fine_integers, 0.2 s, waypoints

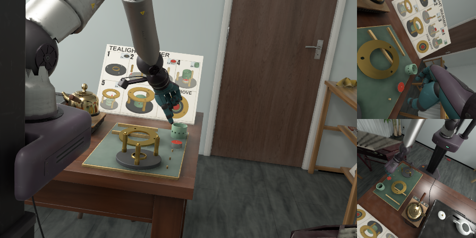R 675 -163 900, 11 -43 -90, 98 18 4, 34, tips 15 13 125, 15 81 126, 6 43 74, -10 40 66, -22 39 60. Camera -585 -377 1271, 95 14 -28, 18 -98 11
67465,-16336,90022,17703,20993,-3680,3424,1487,1273,12455,1528,8069,12551,606,4326,7446,-1025,3989,6595,-2171,3875,5985

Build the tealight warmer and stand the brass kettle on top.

69443,-18118,89164,15700,21784,-4172,3422,1493,1275,12457,1490,8094,12546,604,4327,7456,-1031,4040,6552,-2145,3869,5988
